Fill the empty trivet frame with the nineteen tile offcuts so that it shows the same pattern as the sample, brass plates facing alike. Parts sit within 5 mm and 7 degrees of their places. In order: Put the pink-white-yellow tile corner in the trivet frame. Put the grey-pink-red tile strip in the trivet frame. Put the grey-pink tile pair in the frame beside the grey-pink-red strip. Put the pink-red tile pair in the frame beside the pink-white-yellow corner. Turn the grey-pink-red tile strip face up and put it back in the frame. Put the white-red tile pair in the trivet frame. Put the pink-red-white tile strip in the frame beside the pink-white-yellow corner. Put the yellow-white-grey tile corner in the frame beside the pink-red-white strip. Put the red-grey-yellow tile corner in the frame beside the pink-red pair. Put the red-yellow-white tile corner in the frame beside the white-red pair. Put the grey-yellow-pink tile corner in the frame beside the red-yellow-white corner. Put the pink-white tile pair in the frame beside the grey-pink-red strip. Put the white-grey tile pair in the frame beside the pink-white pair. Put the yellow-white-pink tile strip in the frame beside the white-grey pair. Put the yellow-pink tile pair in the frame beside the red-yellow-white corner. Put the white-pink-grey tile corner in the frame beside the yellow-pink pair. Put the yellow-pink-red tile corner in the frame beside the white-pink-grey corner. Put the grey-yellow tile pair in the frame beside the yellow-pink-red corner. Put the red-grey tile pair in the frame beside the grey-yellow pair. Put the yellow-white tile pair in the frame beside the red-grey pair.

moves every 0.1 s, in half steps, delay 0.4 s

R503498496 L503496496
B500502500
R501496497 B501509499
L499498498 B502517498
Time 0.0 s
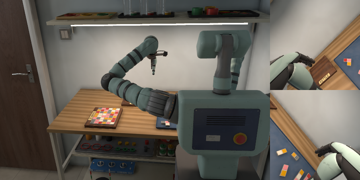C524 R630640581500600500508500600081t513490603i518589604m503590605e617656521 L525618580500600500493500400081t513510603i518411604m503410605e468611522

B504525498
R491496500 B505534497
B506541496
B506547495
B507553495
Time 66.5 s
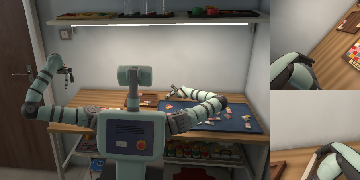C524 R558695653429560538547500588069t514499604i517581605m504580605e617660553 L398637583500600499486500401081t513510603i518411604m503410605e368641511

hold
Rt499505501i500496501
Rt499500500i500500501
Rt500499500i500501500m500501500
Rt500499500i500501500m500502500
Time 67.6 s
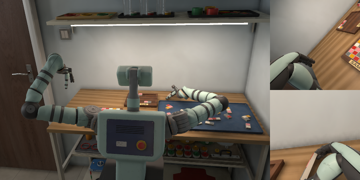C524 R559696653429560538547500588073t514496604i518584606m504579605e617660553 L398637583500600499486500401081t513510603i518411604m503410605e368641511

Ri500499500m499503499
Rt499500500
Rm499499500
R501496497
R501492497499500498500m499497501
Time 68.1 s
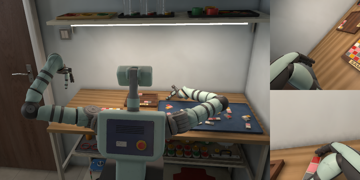C524 R559696653429560538547500588081t513491604i518587605m504592605e617660553 L398637583500600499486500401081t513510603i518411604m503410605e368641511

R499486498496500493500m500497501
R497480499491500482500m500497500
R497478499485500470500m501498500
R496476500478500455500
R494476501472500443500e446434549
R492480502468500436500
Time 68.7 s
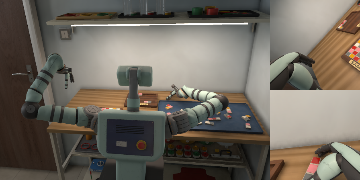C524 R559694653432564536547500588081t513491604i518587605m503590605e616657554 L399637583500600499486500401081t513510603i518411604m503410605e368641511

R492484502468500436500
R492486502472500443500
R494490501478500455500
R497494499486500471500
R501496497494502487500
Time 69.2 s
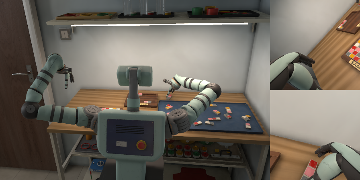C524 R559690653472595515547500588081t513491604i518587605m504588605e602640566 L398637583500600499486500401081t513510603i518411604m503410605e368641511

hold
hold
hold
R500516500500496500500
R498532501500492500500
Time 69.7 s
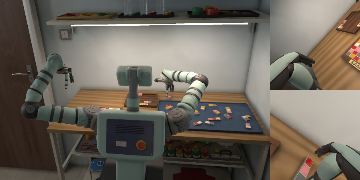C524 R558689653500600500548500588081t513491604i518587605m504588605e592635571 L398637583500600499486500401081t513510603i518411604m503410605e368641511

R500530500
R502520499
R501508497
hold
hold
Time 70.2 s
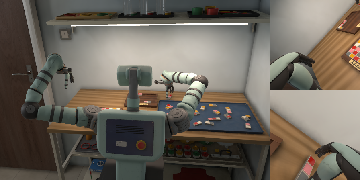C524 R558694653500600500545500590081t513491604i518587605m504588605e592638572 L398637583500600499486500401081t513510603i518411604m503410605e368641511

hold
hold
hold
R504498498
hold
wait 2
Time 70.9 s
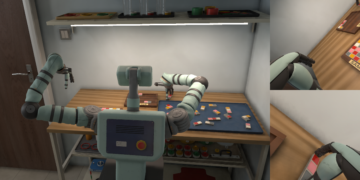C524 R558696653500600500545500590081t513491604i518587605m504588605e592638572 L398637583500600499486500401081t513510603i518411604m503410605e368641511

Rt500505501i500492501m500494500
Rt500511501m500489500
Rt500507500m500494500
Rt500502500i500496500m500495500
Rt500502500i500498500m500499500
Rt500507502i500496501m500498501
Rt500512502i500495501m500498500
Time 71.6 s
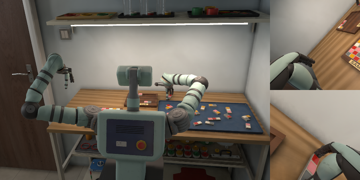C524 R558696653500600500545500590072t513497605i518581605m504581605e592639572 L398637583500600499486500401081t513510603i518411604m503410605e368641511

Rt500511502
R503494496i500493501m500496500
R501486497
R501480497
R501476497
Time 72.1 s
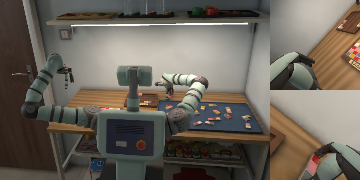C524 R558696653500600500545500590070t513498605i518580606m504581605e592639572 L398637583500600499486500401081t513510603i518411604m503410605e368641511

R495466494500498500500
R481454485500494500500
R455450469498486501500
R426456450496476502500
R406472437495470503500
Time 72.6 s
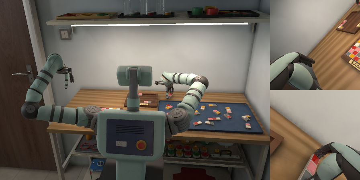C524 R558692653500600500544500590070t513497605i518580606m504580605e592636571 L398637583500600499486500401081t513510603i518411604m503410605e368641511

R400492434492466502500
R411512442492470502500
R437526458495480503500
R464524473498488501500
R488510488
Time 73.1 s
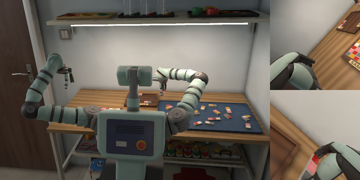C524 R540683642499600497526503597070t513497605i518580606m504580605e589630570 L398637583500600499486500401081t513510603i518411604m503410605e368641511

hold
R501498497499500503500
hold
hold
R502502499
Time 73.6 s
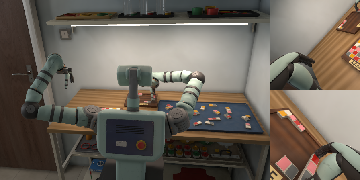C524 R527688634500600494512506599070t513497605i518580606m504580605e587631572 L398637583500600499486499401081t513510603i518411604m503410605e368641511

R501508502503502501500
R500514500
R501518497
R503512496
hold
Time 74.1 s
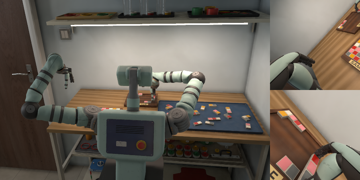C524 R527689634499600494512506599070t513497605i518580606m504580605e587632572 L398637583500600499486500401081t513510603i518411604m503410605e368641511

R503498496
R504496494
hold
Rt501511501
R502498499
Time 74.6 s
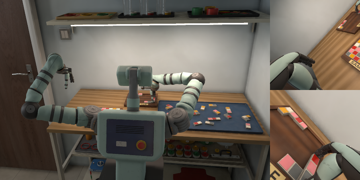C524 R527692634499600495513505599070t513497605i518580606m504580605e587633573 L398637583500600499486500401081t513510603i518411604m503410605e368641511

hold
Rt501508501i500495500m500497500
Rt500502500i500498500m500499500
Rt500499500i500501500m500501500
Rt499499500m500502500
Rt500499500i500502500m500502500
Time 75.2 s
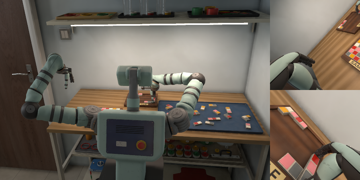C524 R527692634499600495513505599070t513498605i518580606m504580605e588633573 L398637583500600499486500401081t513510603i518411604m503410605e368641511

Rt500498500i500502500m500503500
Ri500503500m500504500
Ri500503500
Rt500499500i500502500
Ri500501500
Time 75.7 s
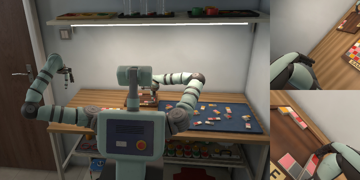C524 R527692634499600495513505599074t513495605i518582605m504582605e588633573 L398637583500600499486500401081t513510603i518411604m503410605e368641511

R501496497
R501492497
R501486497
R504480498
R505474497500498500500
R522466496500492500500
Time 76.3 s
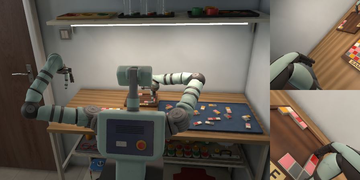C524 R527692634499600495513505599080t513493604i518586605m504586605e588633573 L398637583500600499486500401081t513510603i518411604m503410605e368641511

R547462492502486499500
R582468477504476498500
R607478460504468500500
R612488442503466501500
R607498427502468499500
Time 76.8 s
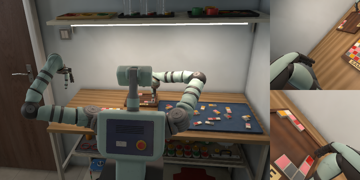C524 R531685633499600495508505600080t513493604i518586605m504586605e592630568 L398637583501600499486500401081t513510603i518411604m503410605e368641511

R597508416502472499500
R584516413500476500500
R565522428500480500500
R543526447500486500500
R522518473
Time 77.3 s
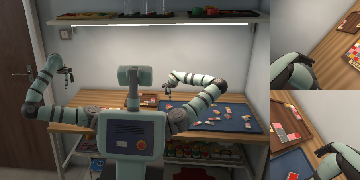C524 R558682619501600499479501598080t513493604i518586605m504586605e618635540 L399637583501600499486500401081t513510603i518411604m503410605e368641511

hold
R499498498
hold
hold
hold
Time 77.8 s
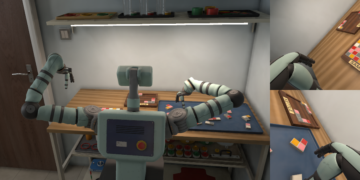C524 R571688605500600500467500594080t513493604i518586605m504586605e624639524 L399637583500600500486500401081t513510603i518411604m503410605e368640511

B497498500
B488494500
B476487500
B465481500
B456476500
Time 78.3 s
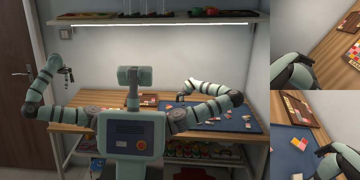C524 R571688604501600500467501594080t513493604i518586605m504586605e624639524 L399637583500600499486499401081t513510603i518411604m503410605e368641510

B450473500
B448472500
B450474500
B455476499
B463480499
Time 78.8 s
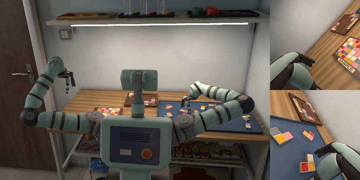C524 R579688582501600500467500594080t513493604i518586605m504586605e632639501 L407637560500600500486500401081t513510603i518411604m503410605e376641488

B473485500
B484492500
hold
hold
hold
